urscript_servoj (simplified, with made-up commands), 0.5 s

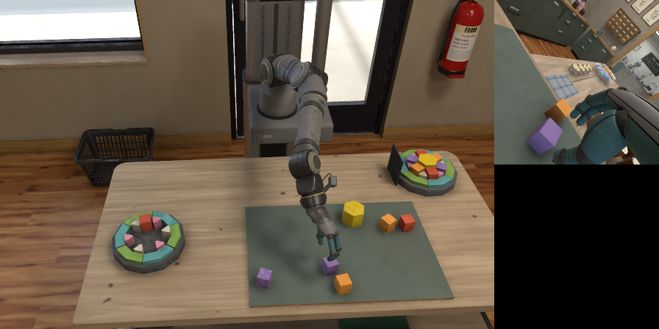R joints -20 64 -42 52 73 39 -51, 724 64 86, 14 4 -99, 94 30 14, 45, tips 12 11 104, 20 68 105, 5 68 106. Torso joints 560. Base. Camera 1418 -148 974, -75 2 -66, 4 100 -1
servoj([-0.3457, 1.1157, -0.7249, 0.9131, 1.2700, 0.6854, -0.8967])
rq_move(114)
set_thumb([0.012, 0.011, 0.104])
set_index([0.020, 0.068, 0.105])
set_middle([0.005, 0.068, 0.106])
set_torso([0.560])
set_base([0.000, 0.000, 0.0000])

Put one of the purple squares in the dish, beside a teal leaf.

servoj([-0.3417, 1.1228, -0.7204, 0.8964, 1.2692, 0.6896, -0.8922])
set_middle([0.005, 0.067, 0.105])
